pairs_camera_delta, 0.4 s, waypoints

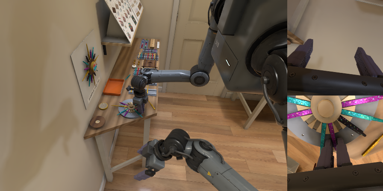R -14 90 1048, 6 77 63, 46 -58 67, 13. L -14 269 657, -58 57 58, -9 66 -75, 94. Base. Camera 794, 3 -75 -67

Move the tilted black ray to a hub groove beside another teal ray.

R: position x=-1 y=-27 z=-4 rotation rx=+1.0 ry=-10.1 rz=-5.9 grip=+5 | L: position x=+0 y=+0 z=+0 rotation rx=+0.2 ry=+0.3 rz=+0.0 | base forward=+0 left=+0 turn_left=+0.0
